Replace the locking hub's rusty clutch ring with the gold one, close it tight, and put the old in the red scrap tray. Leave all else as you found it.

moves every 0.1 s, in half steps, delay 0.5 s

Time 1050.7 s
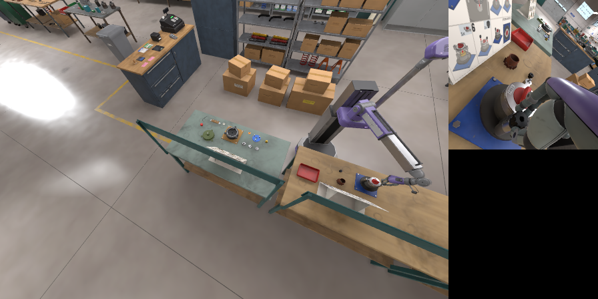C561 R835872347500600500410500544024t515527622i524565623m506566623r492529565l483531556e857821363

R498498504498384499500r500501503l500500504
R498498504496386498500l500500504
R498498504496386498500r500501502
R496496503496386498500r500501502l500501502
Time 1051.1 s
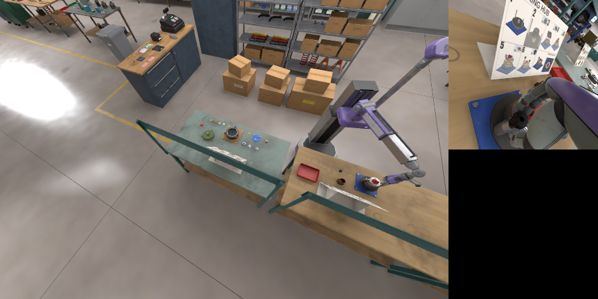C561 R835872347500600501404501474033t515523622i524571622m506571622r492528571l483531562e855821382

R496496500497384496500
R496496500497384496500l500501502
R497496501497384496500
R497496501499386497500l500501501
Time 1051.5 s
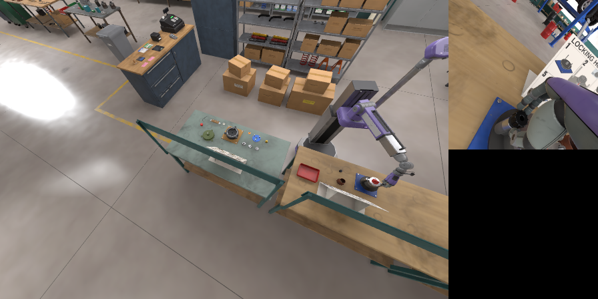C561 R836872347500600502455501411032t515524622i523571623m506571623r492530576l482531568e841821398

R497496501502384496500
R497498501502384496500
R498498499502384496500
R497498501502384496500
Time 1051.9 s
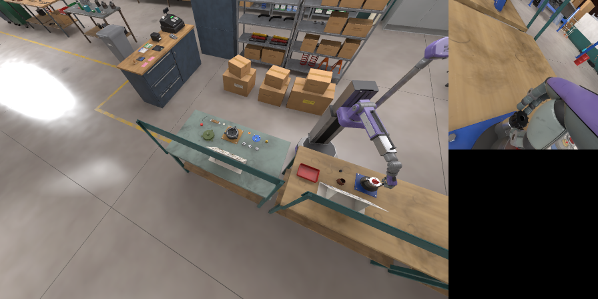C561 R835872347498600501535501406032t515524622i523571623m506571623r492531578l482532570e823821397

R499496502504388497500t500502500m500498500
R499496502503400499500t500505500i500496500m500495500
R500496500503418499500t500505500m500495500
R499496502503450499500t500505500i500496500m500495500
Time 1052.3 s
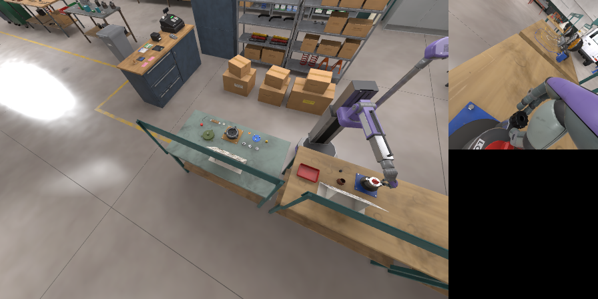C561 R835872347499600499593501463032t515524622i523571623m506571623r492531579l482532570e811821380

Rt499500500i500496500m500495500
Ri500496500m500499500
Rt500500499i500495500
R497498501500506500500t500506499i500499500m500496499r500500499
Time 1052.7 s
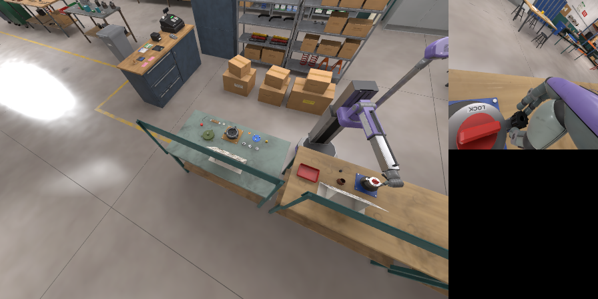C561 R835872347500600499592501540028t515526622i523570623m506569623r492531579l482532570e813821359

R497498501500534500500t501513496i499497499m500492497r500499497l501499498
R498498504500566500500t501515496i499495499m500491497r500499496l501499496
R498498504500592500500i499493498r500499496l502499496
R498498504500606500500t502515495i499492498m500490496r500499496l502500496
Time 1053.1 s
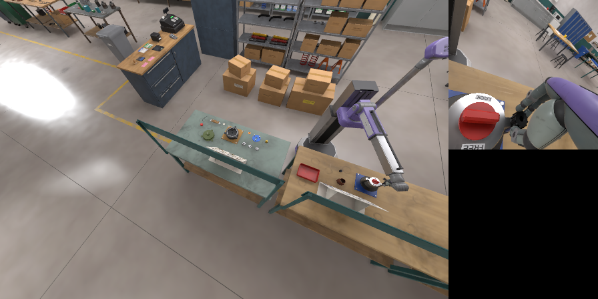C561 R835872347500600500581500559023t515527623i523566623m506565624r492531579l482532570e816821353

R498498504498614499500t502517494i499492498m499489496r500499496l502500496
R498498504497616501500t503518494i498492498r500499496l501499496
R498496504497616501500r500499496l500499496
R499496502497616501500i498491498r500499496l500499496
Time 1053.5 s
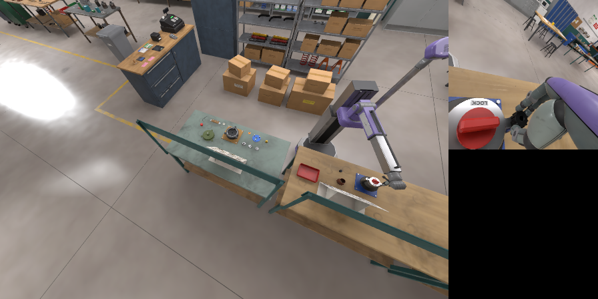C561 R835872347500600500592500538021t515529622i524565623m506565623r492531576l482532568e813822358

R498498504497616501500r500499496
R498498504497614501500t501518494r500499496l500500498
R499498502497614501500r500500496l500501498
R501498503499616502500
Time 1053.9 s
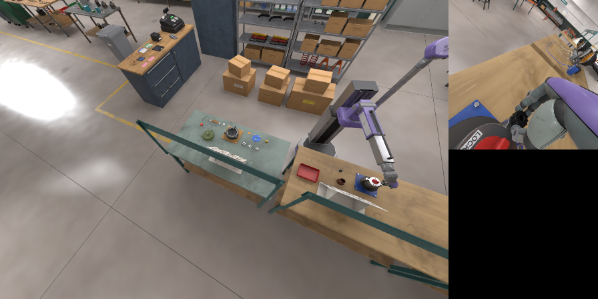C561 R835872347500600501592501461019t515530622i524564623m506564623r492529572l484531563e810822379

R499498502499616502500
R499498502498616504500t500517494r500500497
R499498502500616504500
R499498502501616503500
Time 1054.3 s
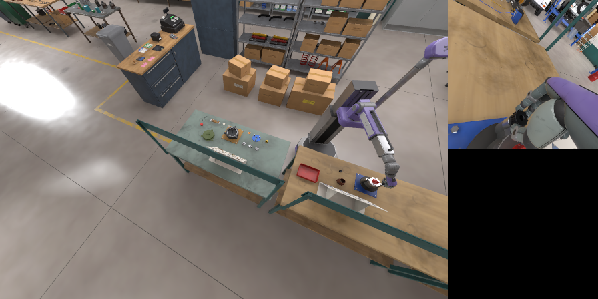C561 R835872347500600501533501406019t516530622i523565623m505564623r492528568l483530558e822821397

R497498501501616503500
R497498501501616503500
R497498501501616503500
R499498502502614501500t500514495i499494498m500493497
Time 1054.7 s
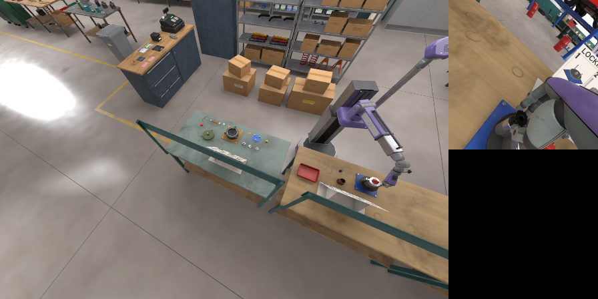C561 R835872347501600500453501412019t516530622i523565623m505564623r492528565l483531557e841821399

R499496502504602502500t500505499i500498500m500498499r500500499
R498496504504586500500t501500500i500501500m500501500r500500501
R498496504503550499500t501499500r499500500
R498498504502508501500i500501500m500501500r500500499
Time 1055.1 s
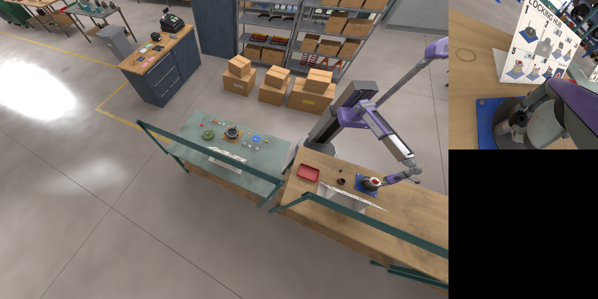C561 R835872347501600499403501475019t515529622i523564623m505563623r492528565l483531556e855822383

R499498502502466501500t501500500i500501500r500500499
R499498502500436500500t501498500i500503500m500503500
R498498504500410500500t500496500i500505500m500506500r500500503l500499503
R498498504500392500500t500496499i500504500m501505499r500500505l499500505
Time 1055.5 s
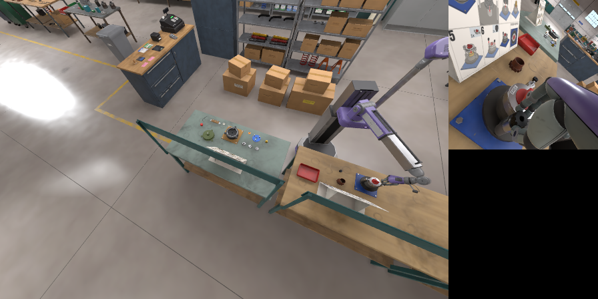C561 R835872347500600499411500546022t514528622i524565623m505565623r492528565l483531556e857822363

R498496504500386500500t500499499i500502500r499502508l499501510
R499496502498384499500t500501500m501500500r499502507
R499498502498384499500r500501504l500501504
R498498504496384498500r500501503l500501502
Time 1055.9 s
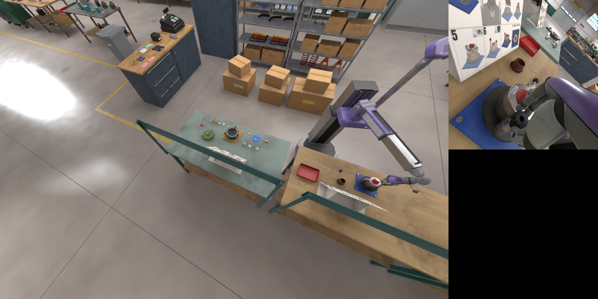C561 R835872347500600500405500532025t516526622i524567623m505566624r492528565l483531557e858822367

R500496504496386498500r500501503l500501502
R498496504496384498500l500501504
R496496503498384499500l500500504
R495496502496386498500
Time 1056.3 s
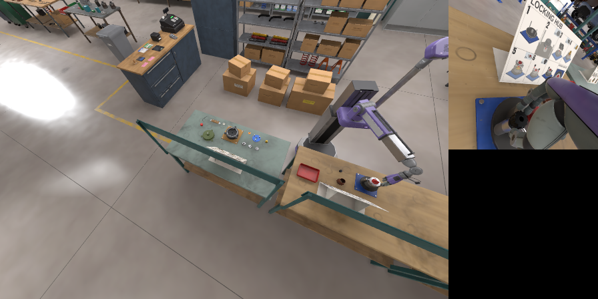C561 R835872347500600501411501454032t515524622i524570623m506571623r491530573l482531565e853821387

R496496500497386496500
R497498501499386497500
R497498501499384497500
R497496501500384496500
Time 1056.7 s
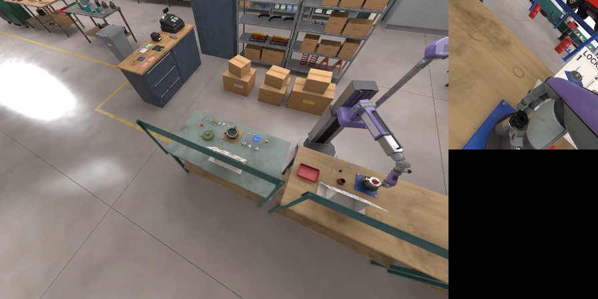C561 R836873347499600501474501403031t515525622i524570623m506571623r492531577l482532568e837821400

R497496501502384496500
R498496499502384496500
R498498499502382496500
R497496501501384498500t500502500i500498500m500497500
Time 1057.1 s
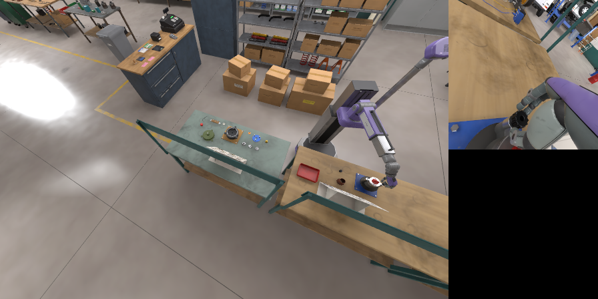C561 R835873347498600500553501415031t515525622i524570623m506571623r491531578l482532570e819821394

R499496502503398499500t500505500i500495500m500494500
R499496502503418499500i500495500m500494500
R499498502503450499500t499505500i500494500m500494500
Rt499500499i500494499m500499499
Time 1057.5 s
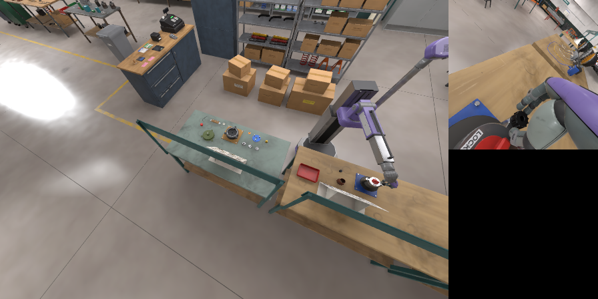C561 R835872348499600499596501472031t515525622i524570623m506571623r491531578l482532570e810821374

Rt499502499i500498500m500497499
Rt500509497i499496499m500494497r500500498l501500499
R497496501500504500500t502517495i499494499m500491497r500499496l502499496
R499496502500532500500t502520494i498491498m499489496
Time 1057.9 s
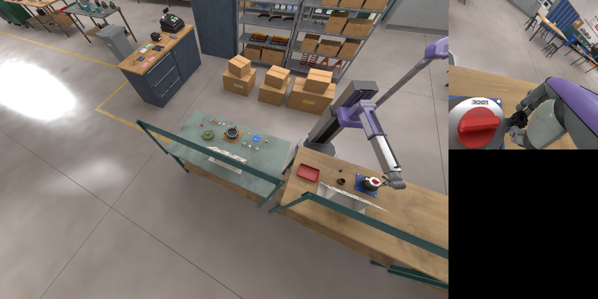C561 R835872347500600499585500552024t516528622i524567623m506566624r491531578l482532570e815822356

R498498504500566500500r500499496l502499496
R498498504500594500500t502518494i498490498r500499496l502499496
R499498502500608500500r500499496l501499496
R499498502498614499500r500499496l501499496
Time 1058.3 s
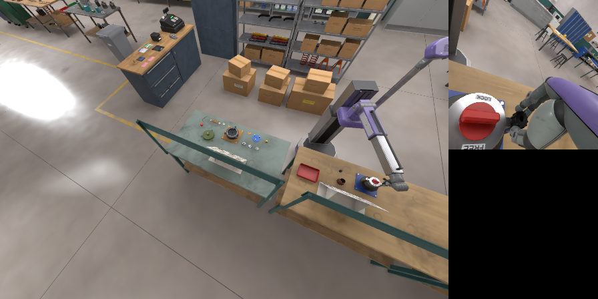C561 R835872347500600500581500559022t515528622i524565623m506565623r492531578l482532570e816822353

R498498504497616501500r500499496l501500497
R498498504497614501500r500499496l501500497
R498498504497616501500r500499496
R498498504497616501500
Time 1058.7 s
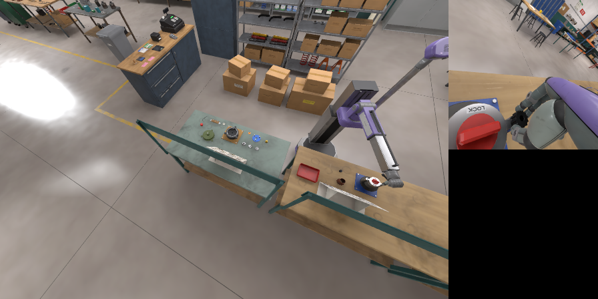C561 R835872347500600501598500522019t515530622i524564623m505564623r492530574l483531565e811822363

R498498504499616502500r500500496l500501499
R498498504499614502500
R498498504497614501500
R498498504498616504500
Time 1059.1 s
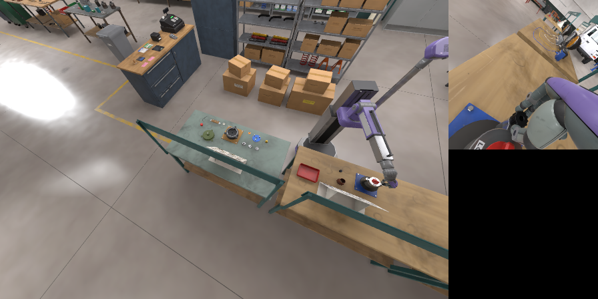C561 R835873347500600501582501443019t515529622i524564623m505564623r492528569l484530560e812822385

R499498502498616504500
R499498502498616504500r500500497l500501500
R499498502501616503500
R499498502501616503500
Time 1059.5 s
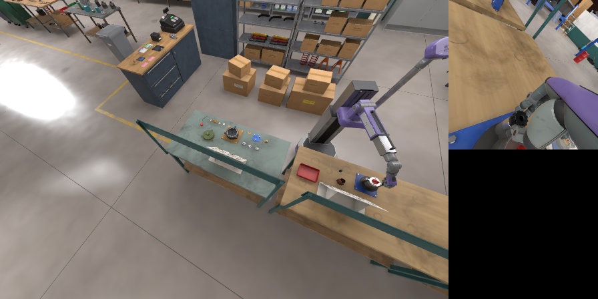C561 R835873347501600502514502401019t516530622i524564623m505564623r492528566l484530558e827821399

R499498502501614503500
R499498502502616501500
R499498502504614502500t501514496i499493499m500494498
R499498502504604502500t500505499i500498500m500498500r500500499
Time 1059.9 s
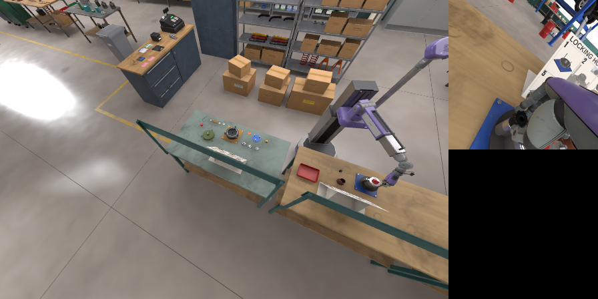C561 R835873347501600500444501417019t516529622i524564623m505563623r492528566l483531557e845822396

R499496502502586501500t501500500i500501500m500501500r500500501
R499496502502548501500t501500500r499500500
R499498502503510499500t501499499i499501500m500501499r500500499
R498498504503468499500i500501500r500500499
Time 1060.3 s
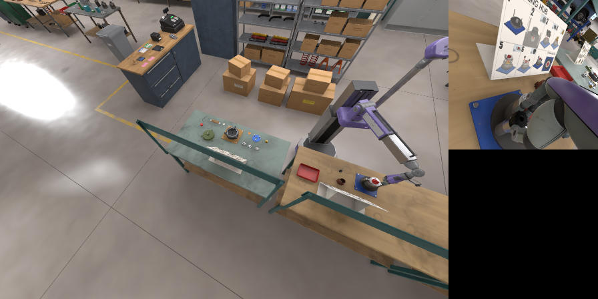C561 R835873347501600499400501495019t516529622i524563623m505563623r492528564l483531557e857822378

R498498504500434500500t501497500i500503500m500503500
R498498504500410500500t500495500i500507500m500506500r500500503l500499504
R499498502500394500500i500505500l500500504
R499498502498386499500t499499500m501502500r499502508l500500509
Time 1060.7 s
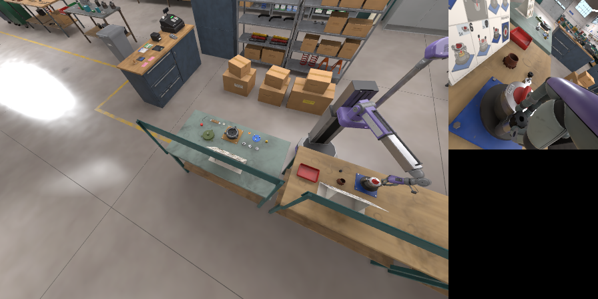C561 R835872347500600499415500552022t515527623i524565623m505565623r492528565l483532557e856822361

R500496504498384499500t499501500r499501506l500500505
R498496504497384501500t500502500i500499500r499501505l500501508
R498496504498384499500r500501503l500501506
R498498504498386499500t500501500r500501503
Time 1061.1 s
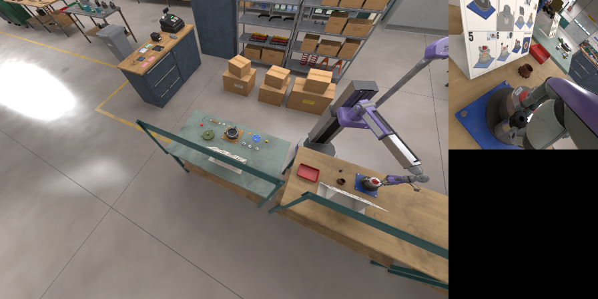C561 R835873347500600500401500514029t516525622i524568624m505568623r492528565l483531558e858822372

R496498503496386498500r500501502
R496498503497384496500r500501501l500501502
R496496503497384496500
R497496501497384496500
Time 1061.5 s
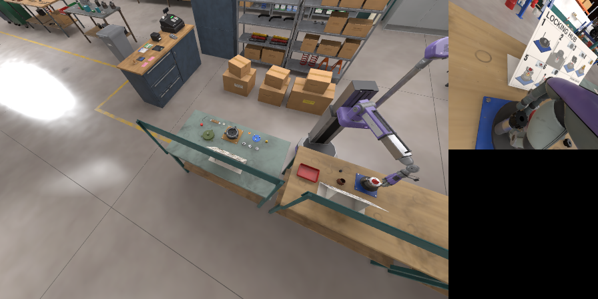C561 R835873347500600501416501445032t515523622i524571623m506571623r492529573l483531564e850822392

R497496501497384496500
R496496498499384497500
R498496499500384496500
R497496501502384496500
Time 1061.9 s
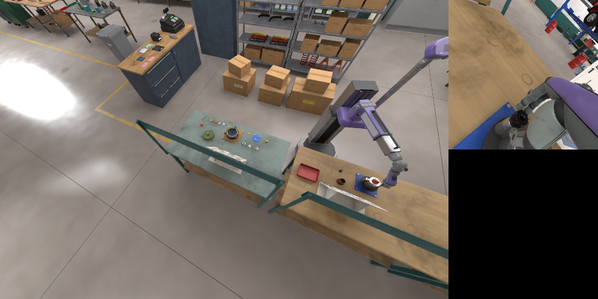C561 R835873347499600501484501401031t515524622i524570623m506570623r492531578l482532569e832822400

R497496501502384496500
R497498501501384498500
R499498502501386498500t500502500i500495500m500498500
R499496502503400499500t500505500i500492499m500495500
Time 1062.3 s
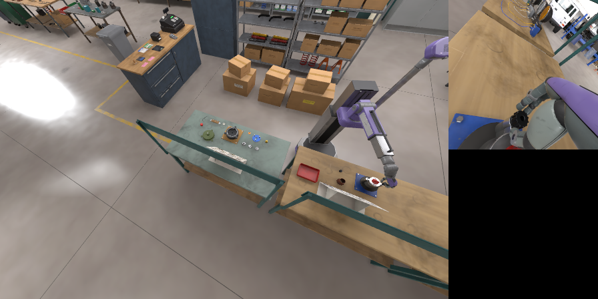C561 R835873347498600500570501429031t515524622i524570623m506570623r492531578l482532570e815822390

R500496500503418499500t500505500i500491499m500495500
R499496502503450499500t500505500i500497500m500495500
Rt500503499m500499499
Rt500510497i499495499m500496498r500499497l501500499
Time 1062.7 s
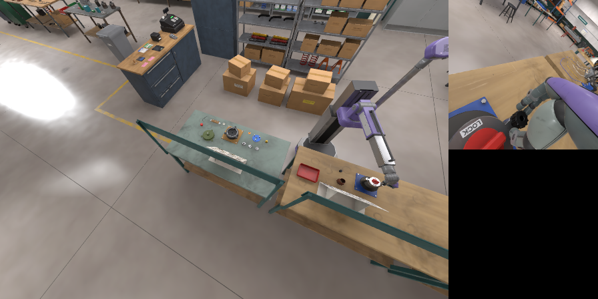C561 R835873347499600499600501504031t515524622i524570623m506570623r492531578l482532570e810822368

Rt501513495i498492498m500494497r500499496l501499496
R499498502500504500500r500499496l502499496
R499498502500532500500t500512496m500494498r500499496l502499496
R499496502500564500500r500499496l501499496
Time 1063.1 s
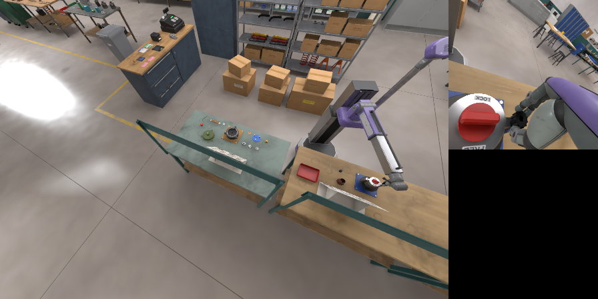C561 R835873347500600499581500558023t516528622i524564623m506566623r492531578l482532570e816822354

R498496504500590500500t501511497i499493499r500499496l501499496
R499498502500606500500t502512497i499492499r500499496l501499496
R499498502498614499500t502514496i499491498m499493498r500499496l501500497
R498496504498614499500t502516495r500499496l500500497
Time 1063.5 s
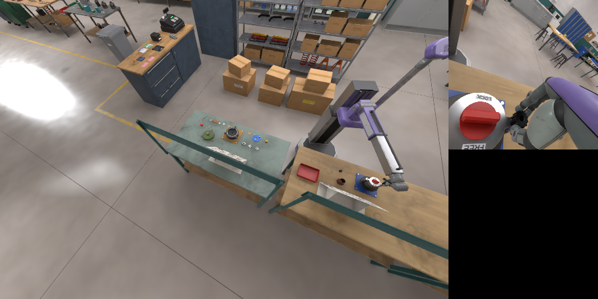C561 R835873347500600500581500558021t516529622i524564623m506565622r492531575l483531567e816822354

R498498504497614501500r500499496
R499498502497616501500r500499496l500501498
R498498504497614501500t503515495r500500496
R498498504499614502500
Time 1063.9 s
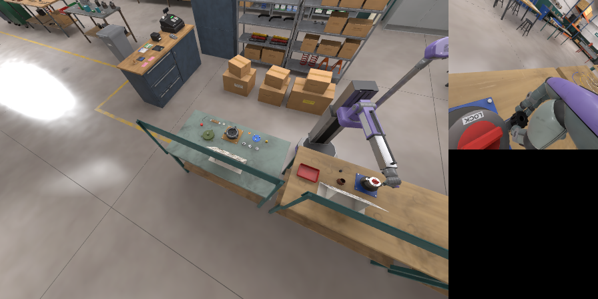C561 R835873347499600501600501503020t514529622i524564623m507565622r492529571l484530562e810822368

R499498502499614502500
R499498502498616504500
R499498502498614504500
R499498502498614504500i498490498r499501498
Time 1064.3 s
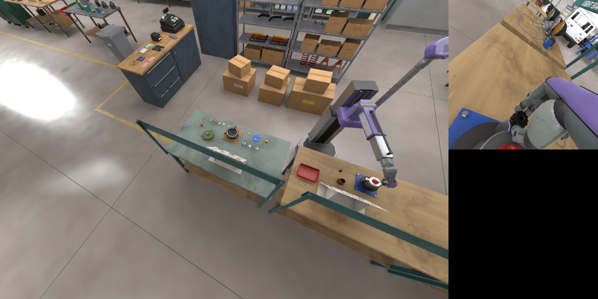C561 R835873347500600501569501428020t514529622i524564623m506564622r492528567l483530558e815822389

R497498501500614504500
R497498501501616503500
R496498503501618503500
R496498503503616504500t507515495i498492498r500500498
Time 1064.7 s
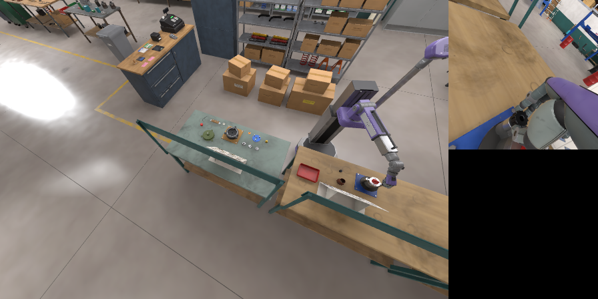C561 R835873347501600501494501400020t515530622i525564623m506565623r492528565l483531557e831822400

R498496504504600502500
R498496504502582501500
R498498504504550502500t507514496i498494498m500495498
Rt509515495i497493498
